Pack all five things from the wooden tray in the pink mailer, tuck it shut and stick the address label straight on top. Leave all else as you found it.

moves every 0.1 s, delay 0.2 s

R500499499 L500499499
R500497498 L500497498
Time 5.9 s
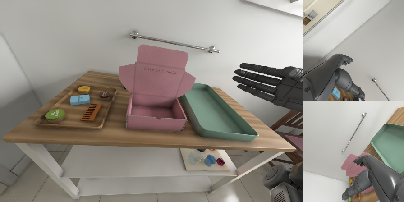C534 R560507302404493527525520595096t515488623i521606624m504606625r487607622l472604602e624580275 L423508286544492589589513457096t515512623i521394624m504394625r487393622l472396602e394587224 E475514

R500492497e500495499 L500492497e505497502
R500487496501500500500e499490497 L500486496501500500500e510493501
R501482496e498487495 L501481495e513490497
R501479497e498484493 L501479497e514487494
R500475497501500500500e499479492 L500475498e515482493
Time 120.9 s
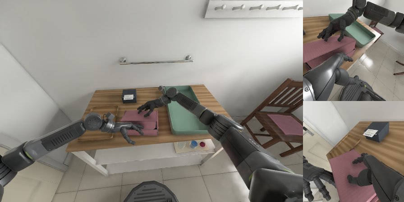C543 R490627353449549429434531568074t521536623i524598626m504650606r483642600l462623585e577593307 L480627310556563446452472417080t515467624i521394624m503352606r490358600l460376584e381589264 E495542

Rr500497503 Lm504497497r489500499l501500501
Rr499495505 Lm512500501r492504505
R501502498501500500500r499494507 L500498499m512503504r498505507
R501503497503499500500 L500498495m512505505r507507509
R501504495505499500500r499493507e507500498 L499495489m509505504r512505505
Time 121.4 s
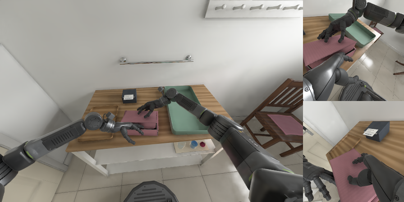C543 R490628352449549429434531569075t519534624i524598626m504650606r483643599l462623585e577593307 L480627310556563446452472417081t515467624i521394624m501348604r475355597l462376585e382589264 E495542

R501506493508500500500 L496486484m501502502r511495495e489488491
R501508493511500499500 L493478487504501499500m494499499r505495495
R501510493513499499500 L494472508514503497500m492497497r499498497
R501511494514500499500 L495471530523505495500r497499498
R501511494514500500500 L496474548528505495500m497498498r497500499
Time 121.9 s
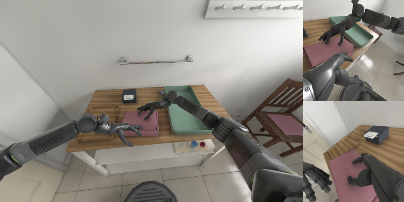C543 R490631351449557436434522572077t518532624i524598626m504650606r483639604l462623585e581594305 L478622306556564448452474416078t515467624i521394624m510353609r487357600l462377585e378585261 E495542

R502511495513500500500 L495477557530503495500r498500500
R502511496512500499500 L492478560531502496500
R501509496510500499500 L489479559531500496500
L485480558530498497500
Rr501504496 L480483558530495498500e511511509
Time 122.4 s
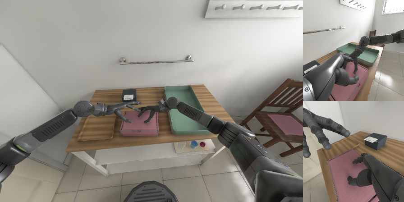C543 R490637349450573453434502575077t518532624i524598626m504650606r482638604l462623585e587597301 L474609335560579484446525420080t515467624i521394624m504350605r483358601l462377585e380587265 E495542

Rr503506493 L475487557528493499500e512513507
Rr505505494 L471494555526491500500e516518506
Rr501502497 L467502553524488501500e520523504
Rr499499501 L465513550522486502500e524527503
L464525544518485503500e527530502
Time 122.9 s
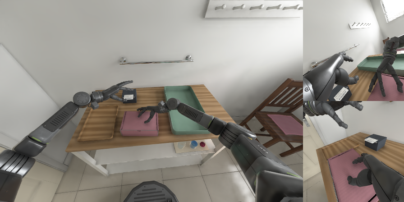C543 R490637349450574455434501575076t519533624i524598626m504650606r485643599l462623585e588598300 L461602368560574531455564438080t515467624i521394624m504350605r483358601l462377585e388594269 E495542

Rr499499502 L466537538514484503500e531531501
Rr499499501 L473545528510485503500e532529499
L481545518506487503500e530524499
L488535510503491503500e523517499
L494521505501495502500
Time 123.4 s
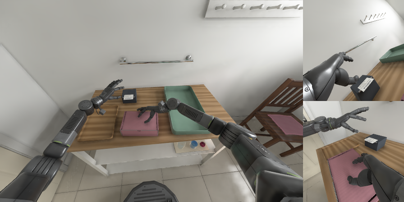C543 R490637349450574455434501575076t519533624i524598626m504650606r483642601l462623585e588598300 L443619389544564563467577446080t515467624i521394624m504350605r483358601l462377585e402608271 E495542

L498509501
L500502499500499501500
hold
hold
hold
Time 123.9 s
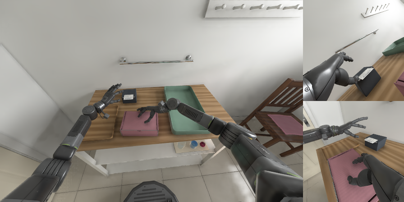C543 R490637349450574455434501575075t519534624i524598626m504650606r483642601l462623585e588598300 L440627392538564567469577445080t515467624i521394624m504350605r483358601l462377585e409613270 E495542

hold
L500498500
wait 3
Lt500502500m500501501
Lt499513502i501500500m501509507r501514511l501503503
Lt498528502i502500500m502523515r503557519l505525517
Lt498536500i503500500m502532517r506592493l513567511
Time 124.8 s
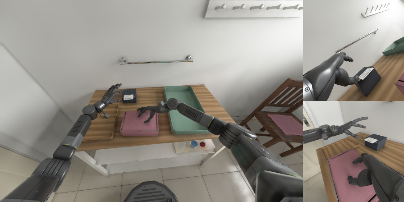C543 R490637349450574455434501575075t519534624i524598626m504650606r483642601l462623585e588598300 L440627392538564567469577445081t515468624i521394624m504351606r483359601l462377585e409613271 E495542

Lt500532497m501530512r506581458l515578479
Lt502520496m501521505r501543448l511554460
Lm500511501r500510469l504519464
Lt501504499m500505500r501501493l501503487
Lr501500498l501500497
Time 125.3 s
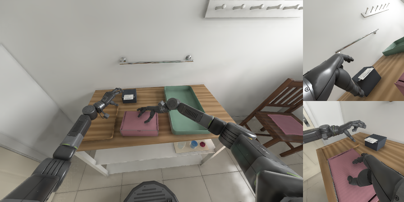C543 R490637349450574455434501575075t519534624i524598626m504650606r483642601l462623585e588598300 L440627392538564567469577445096t515510624i524394624m506391625r489459572l478460569e409613270 E495542

Lr501500498l501500498
hold
Lt500499500i500504501m500502500r500500498l500500498
R500497499 Lt500494501i500511501m500508500r500500499
R500491500 Lt500488501i500516501m500513500l500500499
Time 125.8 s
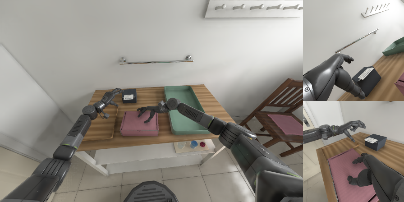C543 R490637349450574455434501575075t519534624i524598626m504650606r483642601l462623585e588598300 L440627392538564567469577445096t515512623i524394624m506394625r490460567l479461561e409613270 E495542

R506483500502499499500 Lt500485501i500513500m500513500
R514477497503497497500 L501498499i500512500m500513501
R525476491504495494500 Li500506500m500512500
R536477485505492491500e528477497 L502499498i500505500m500505500
R544478481506490489500e532474493 Lt500499498m500504500
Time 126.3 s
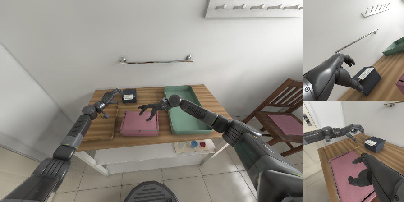C543 R494630348454577456432501573076t515533624i524598626m504650606r483642601l462623585e591594300 L440627392538564567469577445068t516496627i524414625m506411625r490460566l479461560e409613270 E495542

R548478480507489488500e532474490 L501499499500501500500t500497499i500502500
R547478480507489488500 Lt500495500m500502500
R543480481507490489500 Lt500495500
R533484485505492491500 L501499499t500495500i500503500m500503500r500500499
R523489490503494494500 Lt500499500i500501500m500501500r499500500
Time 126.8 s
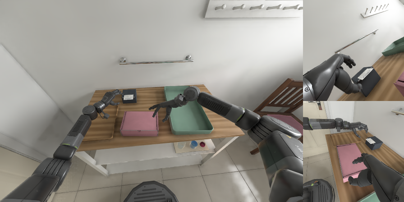C543 R518620339478589460421508560076t515533624i524598626m504650606r483642601l462623585e607582296 L440628392539564567468577445060t515492624i524418625m506417625r490460566l479461560e409613271 E495542

R511494495501496497500 Lt499499500i500499500
R504497498 Lm500499500
Li500499500
Lr501500500
hold
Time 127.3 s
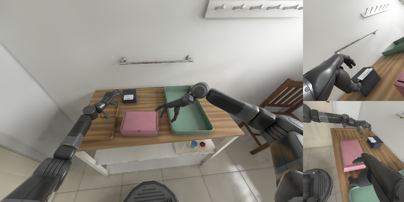C543 R527616336488592463417511555076t515533624i524598626m504650606r483642601l462623585e613577292 L441628392539564567468577445056t515489624i524418625m506418625r489460566l479461560e409613271 E495542

hold
R499499499
R498499499 L499499498
hold
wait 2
L502506502502500499500t500496500i500504500m500504500
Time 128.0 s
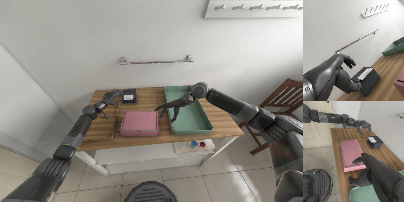C543 R527616336488592463417512555076t515533624i524598626m504650606r483642601l462623585e613577293 L440628391539564567468577445056t515489624i524418625m506418625r490460566l479461560e409613270 E495542

L503513505504500498500t500495500i500505500m500505500
L506521509506500497500t500495500i500505500m500505500
L508522513507500496500t500496500i500505500m500505500
L510518514506500496500t500496500i500505500m500505500
L509509514504500498500t500496500i500505500m500505500
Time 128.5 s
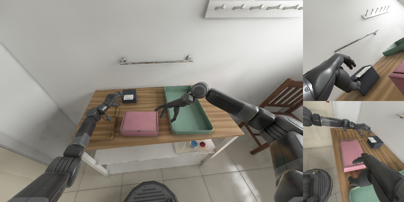C543 R527616336488592463417512555076t515533624i524598626m504650606r483642601l462623585e613577293 L441633394540559570470581449048t515485624i524422625m506423625r490460566l479461560e417616273 E495542

L507503513502500499500t500496500i500505500m500505500
L507501511502500499500t500496500i500505500m500505500
L504500506t500496500i500505500m500505500
Lt500496500i500505500m500505500
Lt500496500i500505500m500505500
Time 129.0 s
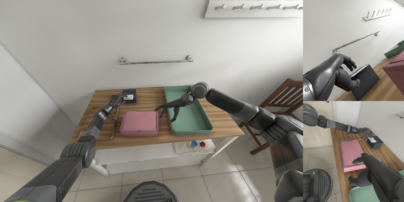C543 R527616336488592463417511555076t515533624i524598626m504650606r483642601l462623585e613577292 L447638402543552574474586455033t515479624i524431625m506431625r490460566l479461560e429609285 E495542

Lt500496500i500505500m500505500
Lt500496500i500505500m500505500
Lt500495500i500505500m500505500
Lt500495500i500505500m500505500
Lt500495500i500505500m500505500
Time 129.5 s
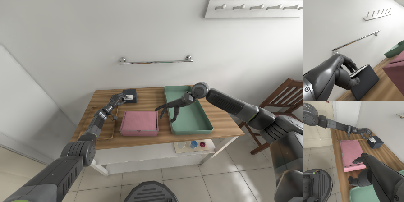C543 R527616336488592463417511555076t515533624i524598626m504650606r483642601l462623585e613577292 L447638402543552574474586455021t515474624i524437625m506438625r490460566l479461560e429608286 E495542

Lt500495500i500505500m500505500
Lt500495500i500505500m500505500
Lt500495500i500506500m500505500
Lt500495500m500504500
Lt500495500i500502500m500500499
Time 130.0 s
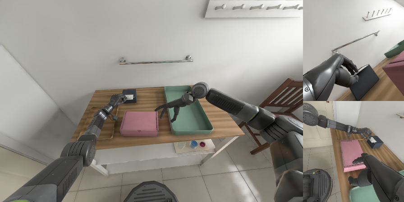C543 R527616336488592463417511555076t515533624i524598626m504650606r483642601l462623585e613577292 L447638402543552574474586455004t515465624i524446626m506446626r490460566l479461560e429608286 E495542

Lt500495498i499504498m500503498
Lt501488495i498508497m500507496r500500497l500500498
Lt502482492i497511495m499511495
Lt502483493i496512495m499511495l501500497
L500500498499500500500r500500497
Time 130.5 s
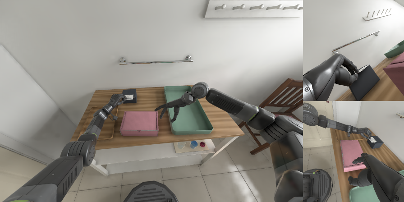C543 R527616336488592463417511555076t515533624i524598626m504650606r483642601l462623585e613577292 L447638402543552574474586455000t516460623i524448626m507448625r491460565l479461559e429608287 E495542

L499498500495500500500l501499497
L499496501491500500500m499509495r499500497
L500493503488500499500r499500497l500500498
L500491504487500499500l500500498
L501488506486500499500r500499497l500500498
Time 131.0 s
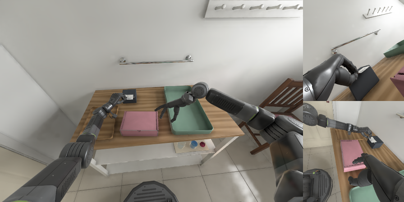C543 R527616336488592463417511555076t515533624i524598626m504650606r483642601l462623585e613577293 L447637403544556570474583450000t516460623i523448626m507450625r490460561l479460555e428609286 E495542

L503488506486500499500
L503487506488500499500m499506497l500499498
L504487503490500499500e486486506
L507480499497500499500t501484494m498507496r500499499e484494499
L509474493503500499500e484502491
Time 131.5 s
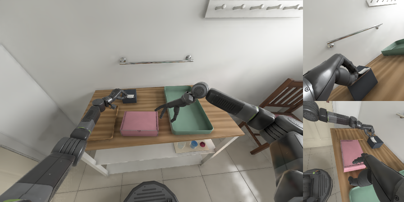C543 R527616336488592463417512555076t515533624i524598626m504650606r483642601l462623585e613577292 L448633405545571555476569431000t516460623i523449626m507451624r490459557l479460552e421604287 E495542

L512476481504500496500
R500499499 L514479470503501493500r500499499l500499499
L518485457502502489500
L520488449501503486500
L521492445501503485500
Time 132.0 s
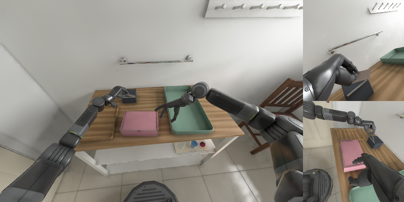C543 R527616336488592463417511555076t515533624i524598626m504650606r483642601l462623585e613577292 L455621397550567555481571432000t515460623i523449625m505450625r490458556l478459551e411606280 E495542

L521495445501503485500
L521500446500503485500e500525456
L521503447500503485500
L520507448500502486500t501485493r499499500
L519509451501502487500
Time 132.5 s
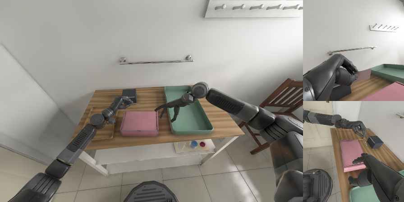C543 R527616336488592463417511555076t515533624i524598626m504650606r483642601l462623585e613577293 L466618371567552553495574433000t515460623i523449625m505450625r490458556l478458550e404617258 E495542

L514506462501502490500
L509504476500501493500
L504501489500501496500
hold
hold
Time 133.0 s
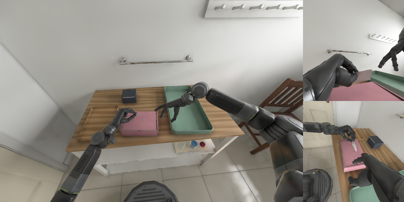C543 R527616336488592463417511555076t515533624i524598626m504650606r483642601l462623585e613577293 L474621350577537552508574434000t515460623i523449625m505450625r490457556l478458550e416630236 E495542

Lt500485494
hold
L500500499
L500501499501498502500
L501503499501495505500
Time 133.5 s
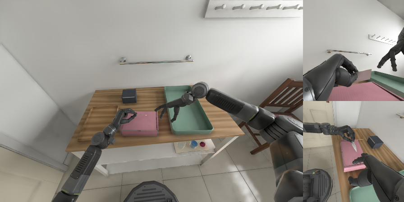C543 R527616336488592463417511555076t515533624i524598626m504650606r483642601l462623585e613577293 L475621349578536551509574434000t515460623i523449625m505450625r490457556l478458550e417631235 E495542

L502505499502491507500
L502507499502488510500
R496500501501499499500 L502509499503488510500
R490503504503498498500 L501510500503489509500
R478508510505494496500 L502511499501492506500
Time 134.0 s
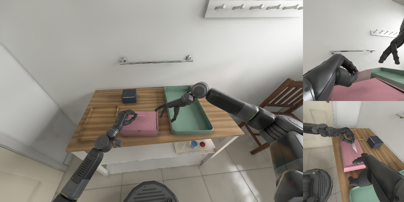C543 R527616336488592463417511555076t515533624i524598626m504650606r483642601l462623585e613577293 L475625349565544562509577437000t515460623i523449625m505450625r490457556l478458550e416630234 E495542

R466513518508490494500 L501510497498497503500e489495501
R457515523511488493500 L500509495496500501500e482492504
R454516523512487492500 L499508494495500500500e474487509
R461515519511489493500 L499507495494500500500e472485512
R473510513508493496500 L499507496494500500500e476485513
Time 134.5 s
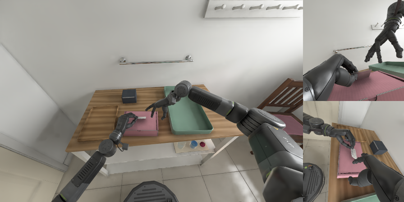C543 R512622345502597475411513543076t515533624i524598626m504650606r483642601l462623585e599579303 L476631348556549567508577436000t515460623i523449625m505450625r490457556l478458550e412629233 E495542

R486505507505496498500 L500505497495500500500e483489510
L501502497t499485495e492494505
L501500498e497498501
Le499500500
hold
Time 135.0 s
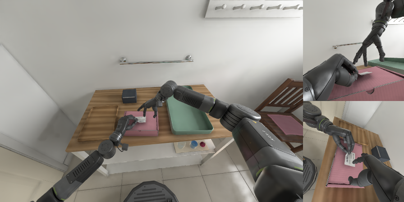C543 R502626350510598485408515535076t515533624i524598626m504650606r483642601l462623585e586580310 L476634346556554563509571430000t514460623i523449625m505450625r490457556l478458550e402623238 E495542

hold
R499504498
R499509497
R499512497
R499511498
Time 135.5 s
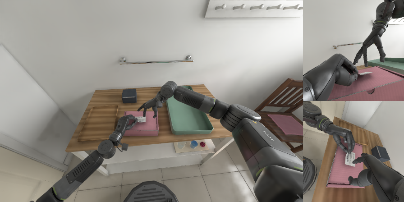C543 R502628350510598485408515535076t515533624i524598626m504650606r483642601l462623585e586580310 L476634346556554563509571431000t514460623i523449625m505450625r490457556l478458550e402623238 E495542

R499510498
R499508498
R500507499
R500506499
hold
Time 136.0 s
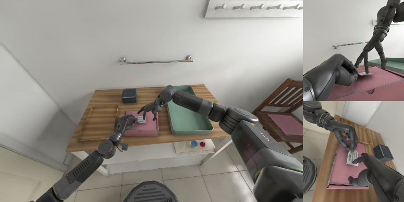C543 R501633349510598485408515535076t515533624i524598626m504650606r483642601l462623585e585583309 L476634346556554563509571431000t514460623i523449625m505450625r490457556l478458550e402623238 E495542

hold
R501502499
hold
Lt500489496i499508497m500506497
Lt500496499i500503499m500502499
Lt500501500i500499500m500499500
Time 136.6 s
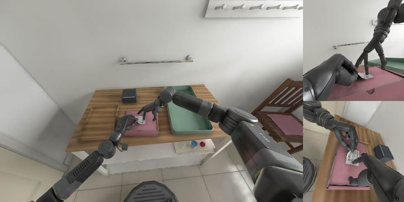C543 R501634349509599485407514535076t515533624i524598627m504650606r483642601l462623585e585584309 L476634346556554563509572431000t514460623i523450625m505450625r490457556l478458550e402623238 E495542

Lt500501500i500498500m500499500
Lt500502500i500498500m500498500
Lt500503500i499497500m500498500
Lt500507500i499493500m500493500r500501501l500501501
Lt501508500i500492500m501492500r500500503l501503503
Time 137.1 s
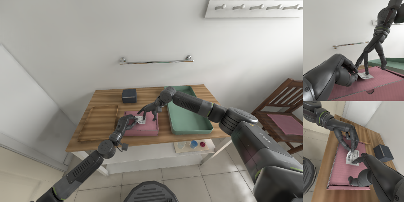C543 R501634349509599485407513535076t515533624i524598627m504650606r483642601l462623585e585584309 L476634346556554563509571431000t514462624i523447625m505448625r490457556l478458550e402623238 E495542

Lt501508500r500501505l500501504
Lt501506501r501503505l501502504
Lt501505501i501499500r500502505l501500505
L501500499t502502501i501500500m501500500r500501505l501501505
L501501499t502494499i500503499m501503499r500500503l500500503
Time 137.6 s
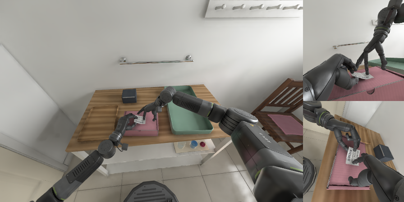C543 R501634349509599485407513535076t515533624i524598627m504650606r483642601l462623585e586584309 L475634346556554563509572431016t514471624i523439625m506439625r490459561l478461555e402623238 E495542

L500502499t501493499m500503499r500499498l500499498
L500503499t501496499i500502499m500502499r500500497l501500497
Lt500501501i500497501m500497501r500500502l501500502e503502498
R500501499 Lr500501503l500500502
R497501499e497497502 Lr500500502l500500502
